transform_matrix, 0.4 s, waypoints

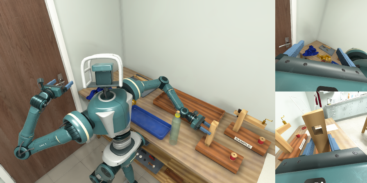R -493 -397 1008, -99 4 -17, 4 100 -1, 44. L 303 103 1326, 41 -91 -7, -91 -41 6, 110. Base. Camera -627 519 1944, 51 -61 -61, -78 -63 -1
right matrix: -0.166 0.042 -0.985 -0.493 0.014 0.999 0.040 -0.397 0.986 -0.007 -0.167 1.008; gripper: 0.044
left matrix: 0.085 -0.910 0.406 0.303 -0.038 -0.411 -0.911 0.103 0.996 0.062 -0.070 1.326; gripper: 0.110
base: 0.000 0.000 0.000

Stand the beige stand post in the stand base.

right matrix: -0.161 0.041 -0.986 -0.493 0.009 0.999 0.041 -0.396 0.987 -0.002 -0.161 1.006; gripper: 0.034
